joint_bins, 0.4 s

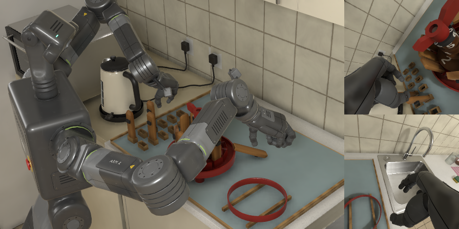R joints 139 68 -121 108 -97 70 -111, 481 -344 316, 11 23 -97, 91 -42 0, 59, tips 15 10 125, 23 84 125, 6 83 126, -10 40 66, -22 39 59. L joints 123 25 -114 125 80 -95 104, 381 141 210, -9 32 -94, -96 -28 -1, 13, tips 15 -27 124, 15 -66 126, 7 -43 74, -10 -40 66, -21 -39 60. Torso joints 379. Base. Camera -188 -1380 1186, 31 79 -53, 91 -40 -7

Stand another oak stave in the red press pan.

128 128 128 128 128 128 128 155 128 128 128 128 128 128 128 128 128 128 128 128 128 128 128 127 168 92 144 91 130 99 34 128 128 128 128 128 128 128 128 128 128 128 128 128 128 128 128 128 128 128
